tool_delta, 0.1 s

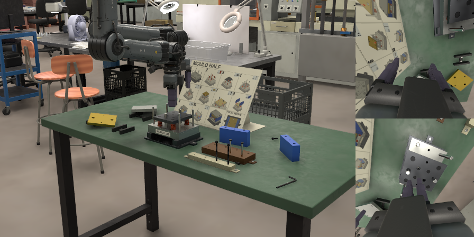R -30 476 1806, 0 100 0, -22 1 -98, 14. L -6 452 1998, 0 100 0, -90 -1 -43, 80. Base. Camera 622, -1 29 96, 100 2 0

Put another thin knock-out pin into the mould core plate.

R511508479500500500500 B500500500
